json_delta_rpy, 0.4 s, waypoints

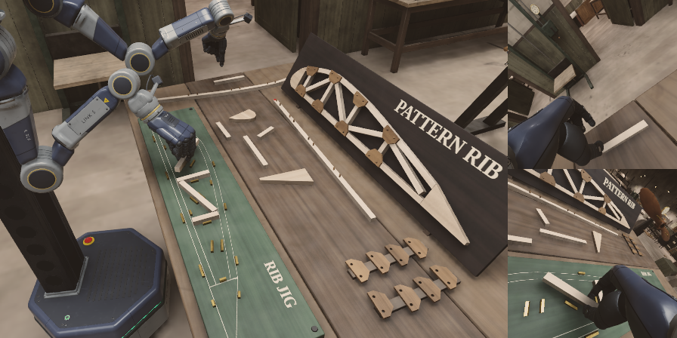R 435 -178 58, 0 0 -100, 93 -37 0, 2, tips 15 34 124, 16 57 125, 7 45 63, -10 43 56, -22 42 51. L 562 374 89, 0 0 -100, 25 -97 0, 16, tips 15 -25 124, 15 -69 126, 6 -44 74, -10 -40 66, -21 -39 59. Base. Camera 532 -1007 659, 8 78 -62, 99 -12 -2

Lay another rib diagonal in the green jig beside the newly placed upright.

{"right": {"position": {"x": -1.0, "y": -3.5, "z": -17.3}, "rotation": {"roll": 0.0, "pitch": -0.1, "yaw": -0.1}, "grip": 0.00, "thumb": {"thumb_x": 1.9, "thumb_y": 16.5, "thumb_z": -5.3}, "index": {"index_x": 2.8, "index_y": -16.2, "index_z": -6.3}, "middle": {"middle_x": 0.0, "middle_y": 0.0, "middle_z": -0.1}, "ring": {"ring_x": -0.1, "ring_y": 0.2, "ring_z": -0.1}, "little": {"little_x": 0.4, "little_y": 0.0, "little_z": -0.1}}, "left": {"position": {"x": 0.0, "y": -0.2, "z": 0.1}, "rotation": {"roll": 0.1, "pitch": 0.0, "yaw": 0.0}, "thumb": {"thumb_x": 0.1, "thumb_y": 0.2, "thumb_z": 0.0}, "index": {"index_x": -0.2, "index_y": -0.3, "index_z": 0.0}, "middle": {"middle_x": -0.4, "middle_y": 0.0, "middle_z": -0.5}, "ring": {"ring_x": -0.1, "ring_y": 0.0, "ring_z": -0.2}, "little": {"little_x": 0.5, "little_y": -0.1, "little_z": -0.2}}, "base": {"forward": 0.1, "left": -0.2, "turn_left": 0.0}}
